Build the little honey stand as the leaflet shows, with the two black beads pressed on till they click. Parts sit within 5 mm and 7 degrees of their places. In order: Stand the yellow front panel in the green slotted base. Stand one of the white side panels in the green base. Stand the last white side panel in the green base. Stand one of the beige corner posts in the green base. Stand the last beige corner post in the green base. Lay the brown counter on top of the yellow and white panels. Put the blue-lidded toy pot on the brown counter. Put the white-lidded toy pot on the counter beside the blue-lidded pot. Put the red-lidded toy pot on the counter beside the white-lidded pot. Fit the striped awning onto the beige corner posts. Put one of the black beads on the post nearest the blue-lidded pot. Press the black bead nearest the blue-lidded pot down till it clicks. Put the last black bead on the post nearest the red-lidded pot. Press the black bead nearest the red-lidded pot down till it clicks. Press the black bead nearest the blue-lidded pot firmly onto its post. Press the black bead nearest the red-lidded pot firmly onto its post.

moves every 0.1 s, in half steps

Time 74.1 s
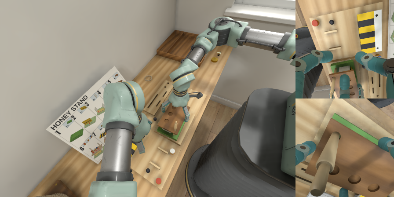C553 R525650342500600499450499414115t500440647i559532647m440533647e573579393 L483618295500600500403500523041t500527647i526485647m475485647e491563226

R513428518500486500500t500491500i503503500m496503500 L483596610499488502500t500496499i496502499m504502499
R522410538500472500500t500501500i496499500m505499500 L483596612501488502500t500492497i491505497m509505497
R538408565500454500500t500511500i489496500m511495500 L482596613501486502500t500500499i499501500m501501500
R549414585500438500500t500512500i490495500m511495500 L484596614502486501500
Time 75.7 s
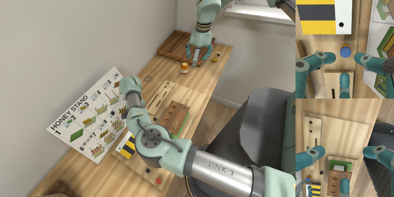C553 R552610390499600499563500422066t500457646i535520646m465520646e618547415 L475660343500600500400500504036t500526647i522487647m478487646e499589277

Rm498501501
hold
R501496498
hold
hold
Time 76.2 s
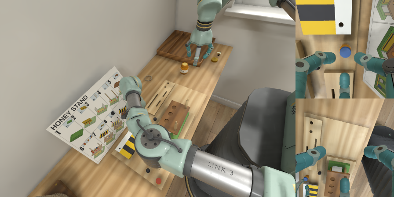C553 R552610391500600500565500424069t500458647i537521646m463521647e618546415 L475660343500600500400500504036t500526647i522487647m478487646e499589277

hold
R499496496 L499498496
R498496493 L500498494
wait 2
L501496496
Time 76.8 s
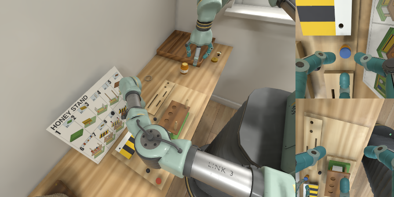C553 R552609391500600500565500424069t500458647i537522646m463521647e618546415 L474660343500600500400500504036t500526647i522487647m478487646e499589277

hold
hold
L501518496
L499540496
L499558496
